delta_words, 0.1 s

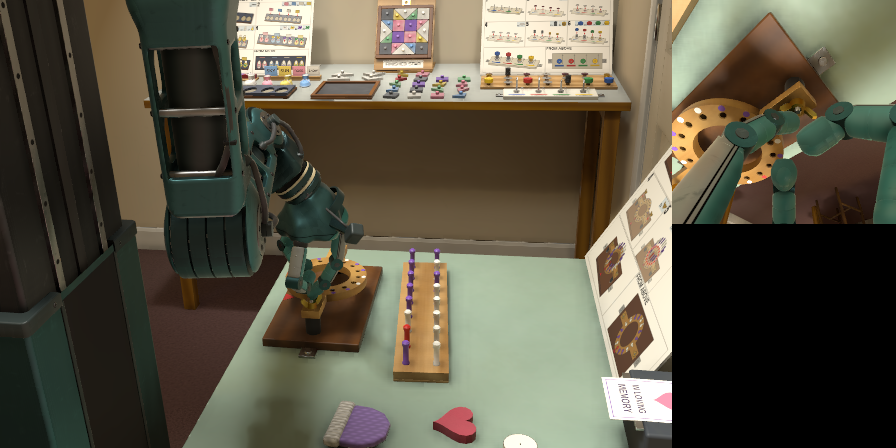R -53 520 965, 0 100 2, -99 0 -16, 14, tips 0 6 149, 17 10 113, -17 10 113. Base. Camera 595, -2 40 92, 100 5 0

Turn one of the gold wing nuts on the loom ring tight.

R right 8 down 5 near 15 tipnear 1 cw 11 open 6t500478510i500500500m500500500 B500500500
